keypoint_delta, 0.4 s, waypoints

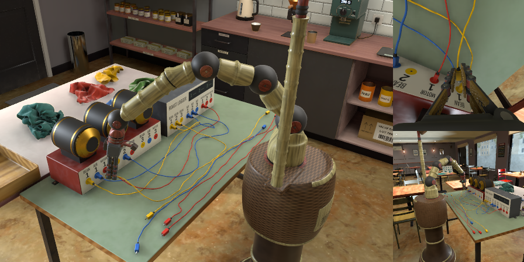R -355 1034 1353, -18 98 0, -5 -1 -100, 13. Base. Camera 1135, 1 51 86, 100 -1 0

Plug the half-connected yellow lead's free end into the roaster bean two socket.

R534509592513499503499500533 B500500500
